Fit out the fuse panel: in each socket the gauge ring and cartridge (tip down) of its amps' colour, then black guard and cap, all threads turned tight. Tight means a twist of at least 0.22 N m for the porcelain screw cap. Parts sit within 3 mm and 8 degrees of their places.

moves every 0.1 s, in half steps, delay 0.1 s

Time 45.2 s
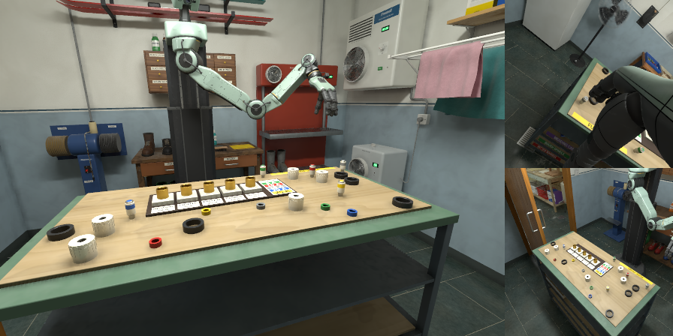C516 R582509540500600500533500406115t519487648i527625649m505626650r484626645e501505569

hold
Rm500498500
Ri497500500m500477498r500488501
Ri495500500m501448482r500451492
Ri493500499m502436455r502430465
Rm502454450r503441438
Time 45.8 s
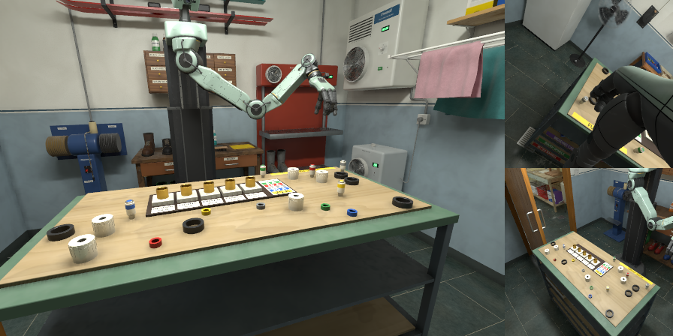C516 R582509540500600500533500406098t519487648i523624649m506585639r483591643e501505569

Rm502481465r503473445
hold
Rm500498492r500500491
Rm500500494
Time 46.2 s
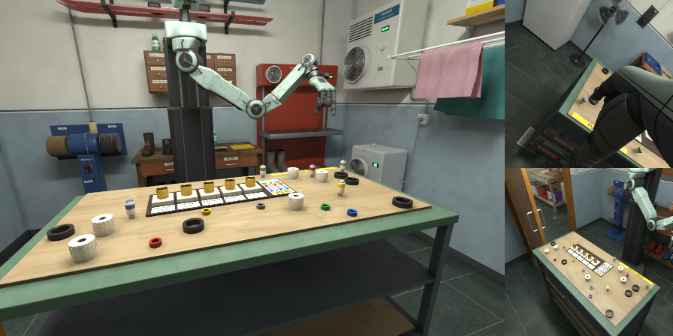C516 R582509540500600500533500406081t520487647i520621650m508553595r486548581e501505569

R500494500m500500496
R500480500e500482500
R500464500e500464500
R498456499e500456500
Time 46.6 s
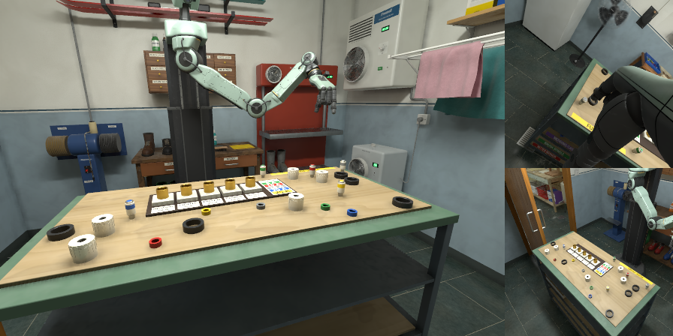C516 R582505540500600500533500406081t520487647i520621650m508553590r487548580e501504569

R497458501e500458500
R500466500e497464501
R500482500e497478501
hold
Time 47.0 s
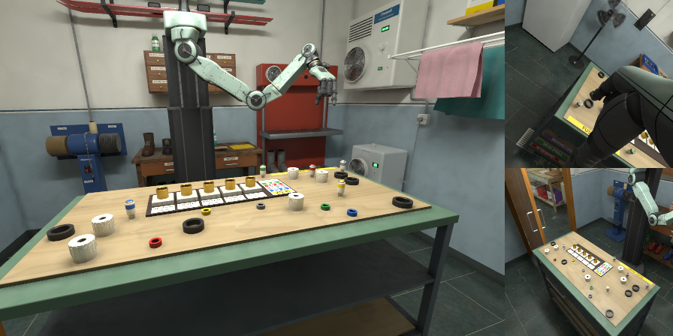C516 R582497540500600500533500406081t520487647i520621650m508553590r487548580e501494569

hold
hold
hold
R494504487t500501500i499500500
R488512470t500504501i500497500
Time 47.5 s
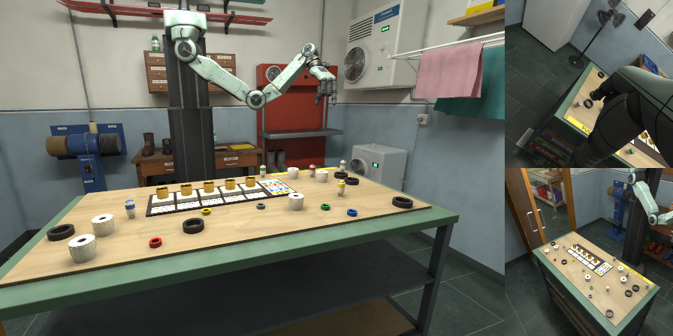C516 R582497540500600500533500406081t520487647i520621650m508553590r487548580e501494569

R478522446t500507501i500494500
R471530427t500509501i500491500
R467536418500496500500t500510501i500490500
R464538414500494500500t500510500i500490500
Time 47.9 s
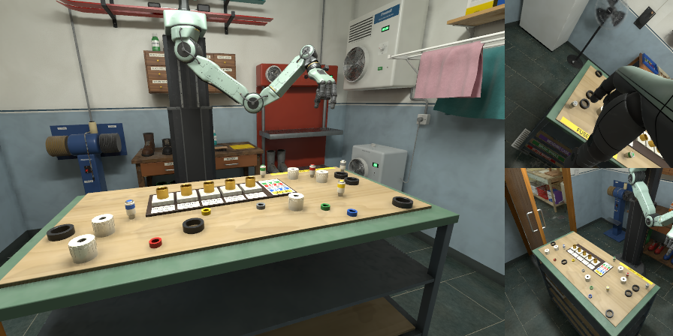C516 R577501529500600500533500406070t520494649i520614650m508553590r487548580e497498563

R463536413500492500500t500511500i500490497
R463536413500488500500t500510499i500490491
R465538413498486499500t500508497i501490486
R464538412498488499500t500509490i502491484
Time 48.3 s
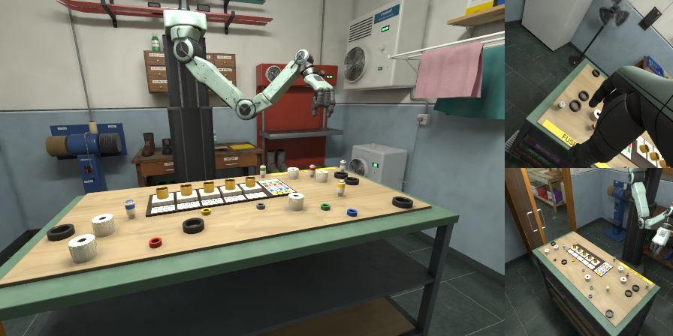C516 R569510510500600500540501408049t520508649i520599646m508553590r487548580e488506553

R464536412500488500500t501511483i502491489
R465536413500486500500t502509483i501496495
R464538414500486500500t501504490i501497499
R463538413498488499500t501504496
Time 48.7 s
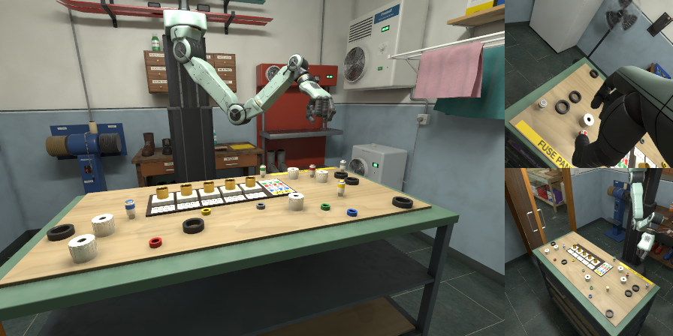C516 R561518490499600500550501413030t521521633i522587630m508553590r487548580e479511543

R464536412498488499500t500504499
R463538413500488500500
R464536414499488497500t500499501i500499499
R465538413499488497500t500501500i499500500
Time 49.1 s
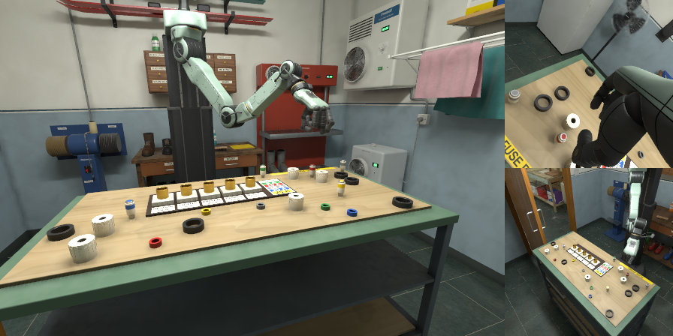C516 R553527470499600500558501419025t522525629i523586630m508553590r487548580e472513534

R464538412498490499500
R464536414498492499500
R468532421
R471528430500498500500
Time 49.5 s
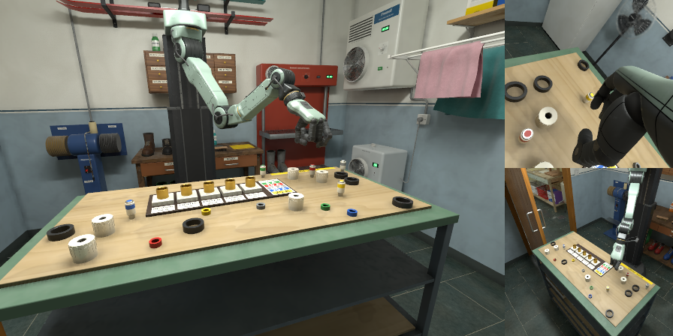C516 R546535451500600500565500424024t522526629i522586630m508553590r487548580e465512525

R480520451
R489512471
R495504488
hold
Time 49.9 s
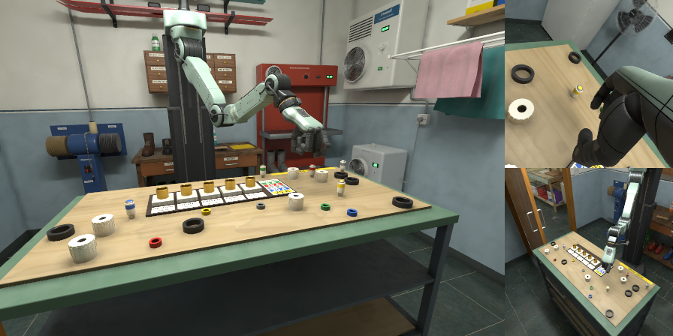C516 R541540439500600501565501424024t522527629i522586630m508553590r487548580e463510519

hold
R500500500
B501500500
B507500500
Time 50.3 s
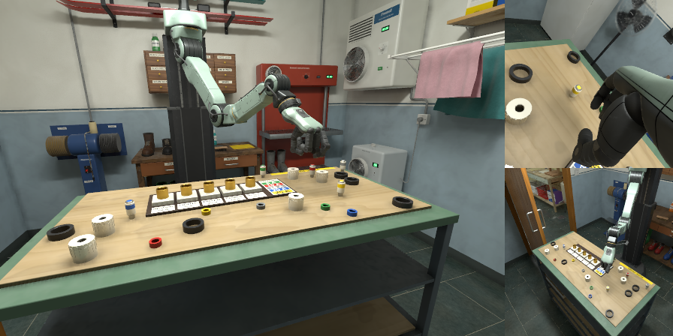C516 R541540439500600500565500424024t522527629i522586630m508553590r487548580e463510519

B519500500
B532500500
B542500500
B548500499
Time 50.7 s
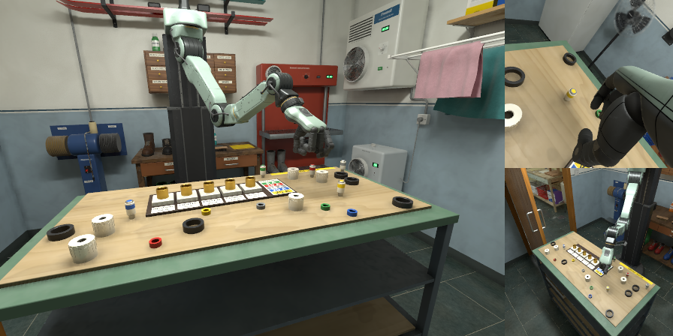C516 R543539432500600500565500424024t522527629i522586630m508553590r487548580e466510512

R501502498500500500500 B551500499
R499498502 B550500499
B545500500
B537500500
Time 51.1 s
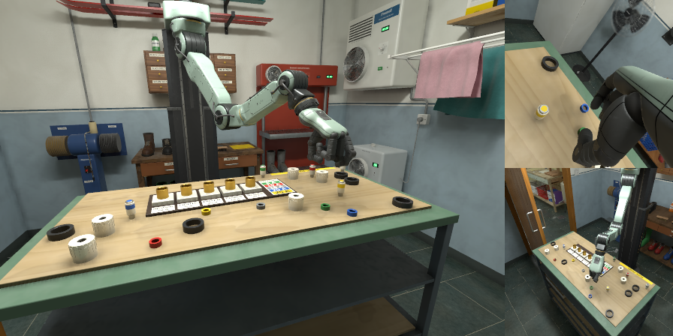C516 R550540410500600500565500424024t522527629i522586630m508553590r487548580e473510491

B526500500
B512500500
hold
hold
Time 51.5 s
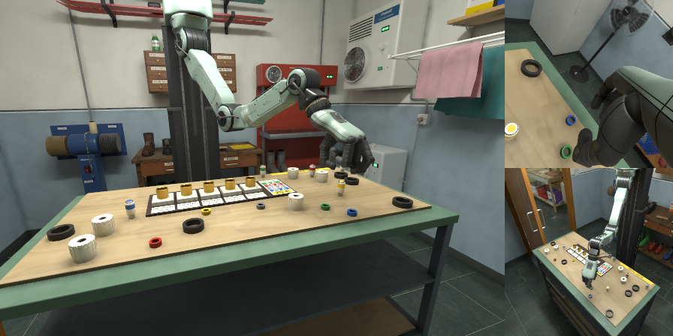C516 R555541398500600501565501424024t522527629i522586630m508553590r487548580e477510480

hold
hold
hold
hold
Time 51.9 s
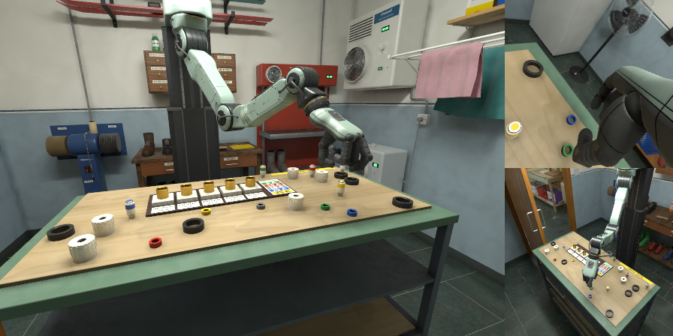C516 R554540400500600500565500424024t522527629i522586630m508553590r487548580e477510480

hold
hold
hold
hold
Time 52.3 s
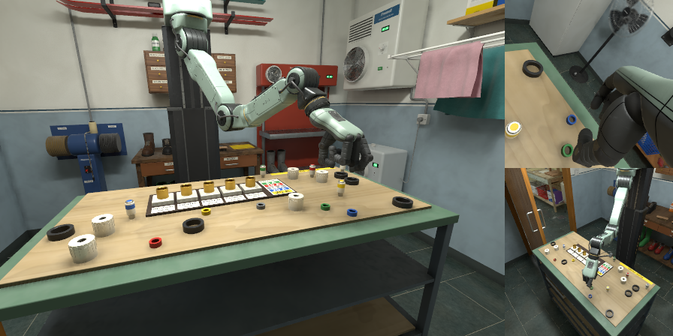C516 R554540400500600500565500424024t522527629i522586630m508553590r487548580e477510480

hold
hold
R499500502
hold
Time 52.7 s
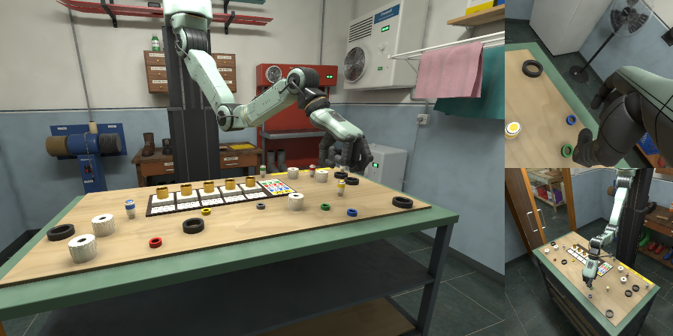C516 R554540399500600500565500424024t522527629i522586630m508553590r487548580e477510480

hold
hold
R501500498
R510506487
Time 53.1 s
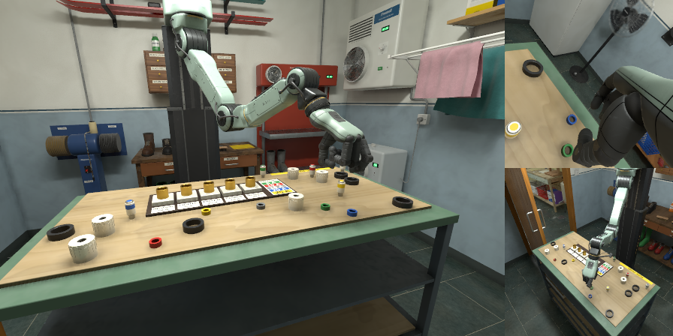C516 R554541399500600500565500424024t522527629i522586630m508553590r487548580e477510480

R517516475500502500500
R524542467497510498500
R526564464493518496500
R520578474493520496500
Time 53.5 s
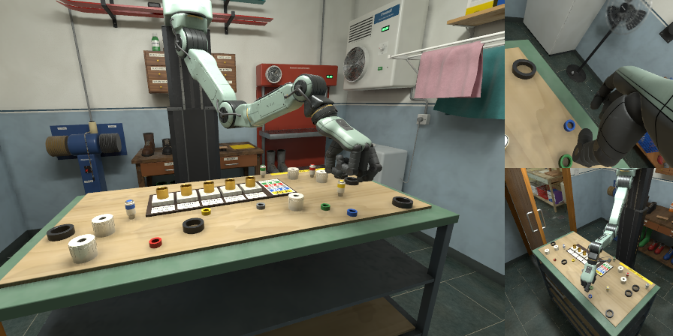C516 R558547394501600499561499421024t522527629i522586630m508553590r487548580e479507478

R513576486494518494500
R505558496496510495500
R500536500497504498500
R500516500
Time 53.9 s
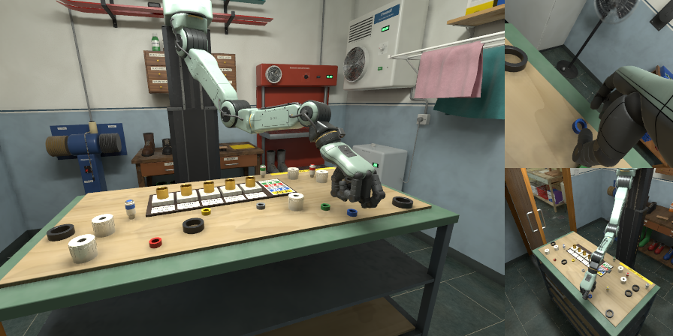C516 R561561390503600496552495415024t522527629i522586630m508553590r487548580e481506479

hold
hold
hold
R499510502t500501500i500498500
R498520503
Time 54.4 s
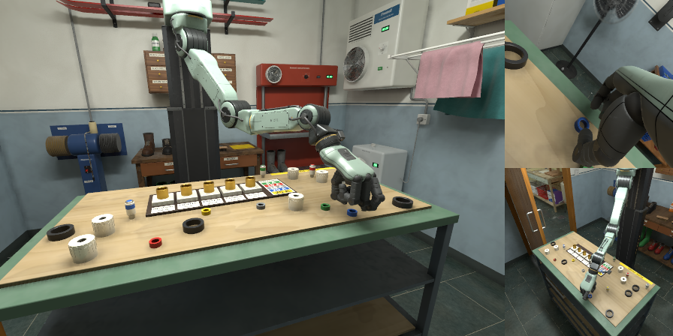C516 R561563390503600495552494415024t522527629i522586630m508553590r487548580e480507479

R500524504t501506498i501494498m500500498r500501498
R502522501t500502500i500498500m500499500r500501500
R500518500t500503499i500497499m500500499r500500499
R498512499t500498501i500501501m500500501r500499501
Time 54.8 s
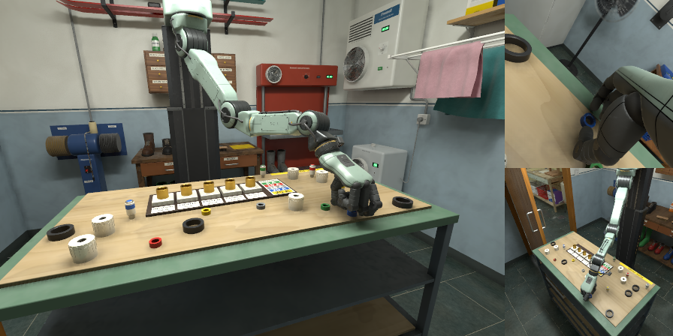C516 R561567391503600495552495415018t522530628i523582629m508552589r487549579e480507480

Rt500499501
R498504499r500500501
hold
hold
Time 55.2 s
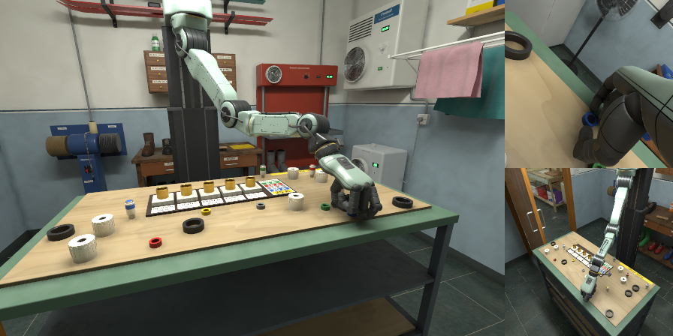C516 R561568391503600495552494415018t523530628i523583630m508552590r487548580e481507479

R499502502
R499498502t500498501
R500498500
R500498500
Rt500499501
hold
Rt500502500i500498500
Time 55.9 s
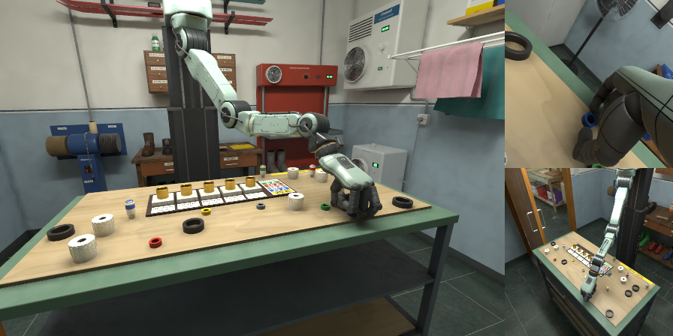C516 R561568391503600495552494415020t522529629i523583630m508552590r487548580e480507480

Rt500505499i501495500
Rt500506499
Ri501495500
Ri500495500
Rt500501500i500495500
